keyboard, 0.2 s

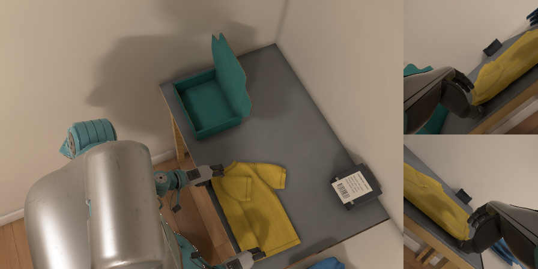R 157 1224 149, 46 87 20, 79 -50 35, 47, tips 15 15 125, 21 77 126, 4 77 125. L 41 1223 417, 46 87 20, -79 50 -35, 47, tips 15 -15 125, 21 -77 125, 4 -77 125. Base. Camera 1254, 0 90 43, 100 0 0

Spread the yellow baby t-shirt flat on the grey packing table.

R> a4 r4 s1 j1 z6 L> a4 r3 s2 j1 z7
